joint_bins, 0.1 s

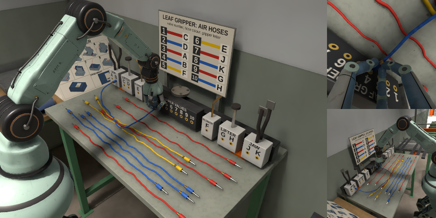R joints -1 36 93 0 36 -101, 561 14 60, 13 0 -99, -22 97 -3, 6, tips 0 -16 146, 4 6 145, -7 6 144. Torso joints 290. Base. Camera -171 -789 752, 59 60 -54, 71 -70 0

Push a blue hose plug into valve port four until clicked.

128 125 135 127 118 130 3 128 123 131 133 131 133 123 131 131 128 128 128 128
